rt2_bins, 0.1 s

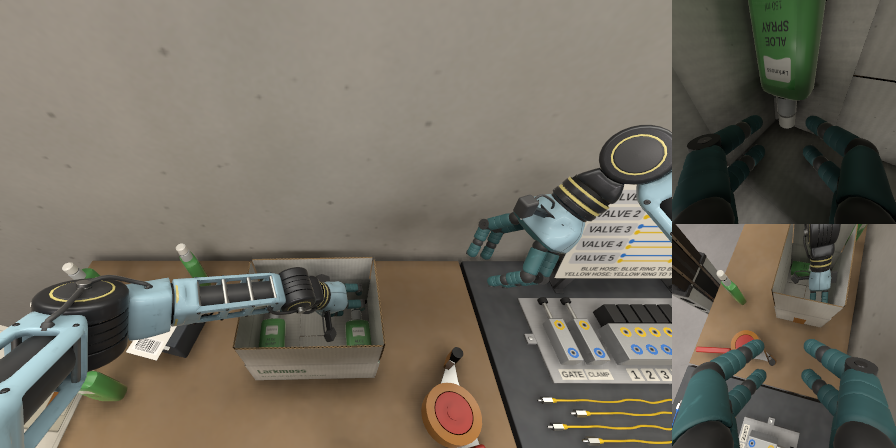R 402 -251 348, -13 49 -86, 97 26 0, 40, tips 19 -28 131, 19 28 131, -19 28 131, -19 -28 131. L 478 -33 65, 29 -49 -82, 0 86 -51, 44, tips 19 30 131, 19 -30 131, -19 -29 131, -19 30 131. Base. Head 0 49. Camera 133 -3 757, 66 0 -75, 0 -100 0

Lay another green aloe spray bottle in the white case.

0 128 128 128 128 128 128 164 128 128 128 128 128 128 128 128 128 128 128 128 127 130 149 128 128 128 154 128 128 128 128 128 128 128 128 128 128 128 128 128 128 128 128 128
